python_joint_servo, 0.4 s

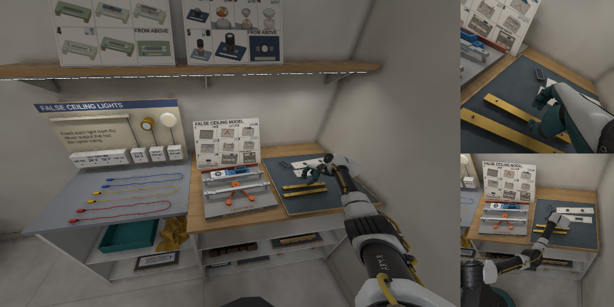R joints 34 49 53 63 -61 -19, 518 -604 867, 7 20 -98, 99 -17 4, 26, tips 15 26 124, 24 67 126, 6 68 125, -10 40 66, -21 39 60. Torso joints 353. Base. Camera 92 -33 1469, 77 -25 -59, -30 -95 1
arm.servo_j([0.592, 0.850, 0.927, 1.100, -1.067, -0.324])
arm.gripper.move(0.026)
arm.move_thumb(0.015, 0.026, 0.124)
arm.move_index(0.024, 0.067, 0.126)
arm.move_middle(0.006, 0.068, 0.125)
arm.move_ring(-0.010, 0.040, 0.066)
arm.move_little(-0.021, 0.039, 0.060)
torso.move(0.353)
base.move(0.000, 0.000, 0.000)

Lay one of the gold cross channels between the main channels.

arm.servo_j([0.597, 0.836, 0.900, 1.095, -1.051, -0.344])
arm.move_middle(0.007, 0.068, 0.125)
arm.move_ring(-0.010, 0.040, 0.067)
arm.move_little(-0.021, 0.039, 0.059)
